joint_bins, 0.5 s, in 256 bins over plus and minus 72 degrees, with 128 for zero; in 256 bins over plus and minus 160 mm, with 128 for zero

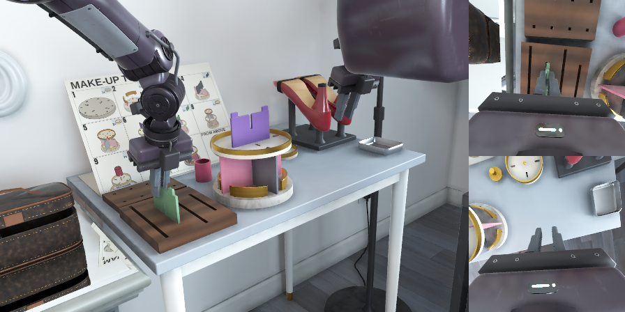R joints 105 43 -120 134 -69 -26 3, 387 -157 151, 35 -3 -94, -8 -100 0, 21. L joints 91 74 -122 119 -48 -27 -49, 421 315 68, 31 3 -95, 9 -100 -1, 5. Torso joints 740. Base. Camera -330 567 389, 82 -47 -32, -51 -86 -6

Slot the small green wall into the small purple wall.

128 128 128 128 128 128 128 48 139 135 137 138 107 134 136 0 128 128 128 128
